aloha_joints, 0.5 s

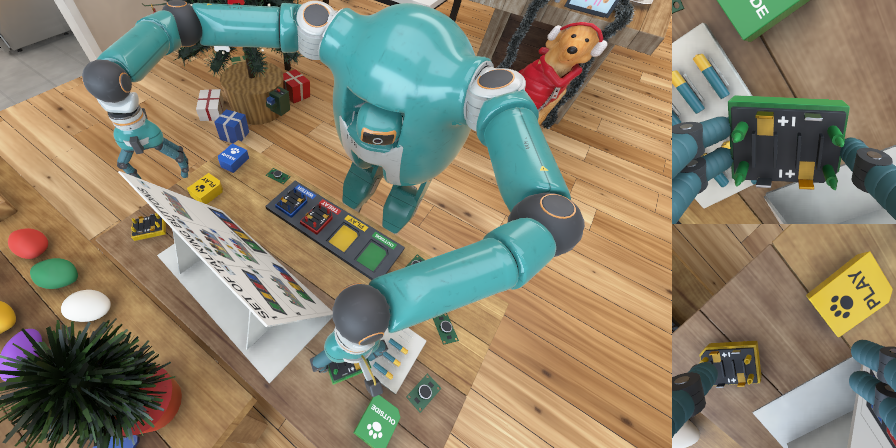R joints 90 73 -60 86 93 -94 -110, 546 -331 134, 1 1 -100, -81 59 0, 89, tips 0 -54 145, 12 53 147, -12 53 147. L joints 99 60 -76 72 -85 85 1, 602 269 84, 0 -1 -100, 84 -54 1, 71, tips 0 46 146, 12 -42 147, -12 -42 147. Torso joints 437. Base. Camera 741 319 711, -48 -32 -82, -60 80 4
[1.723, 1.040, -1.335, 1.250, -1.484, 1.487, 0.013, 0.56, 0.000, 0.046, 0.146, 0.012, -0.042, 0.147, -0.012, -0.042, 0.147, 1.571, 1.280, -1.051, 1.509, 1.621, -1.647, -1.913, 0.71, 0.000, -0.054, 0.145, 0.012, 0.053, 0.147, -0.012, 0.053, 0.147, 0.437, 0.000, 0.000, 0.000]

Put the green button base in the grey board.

[1.724, 1.207, -1.263, 1.689, -1.464, 1.537, -0.549, 0.44, 0.000, 0.031, 0.145, 0.012, -0.030, 0.146, -0.012, -0.030, 0.146, 1.571, 1.280, -1.051, 1.510, 1.620, -1.647, -1.912, 0.71, 0.000, -0.053, 0.145, 0.012, 0.052, 0.147, -0.012, 0.052, 0.147, 0.437, 0.000, 0.000, 0.000]
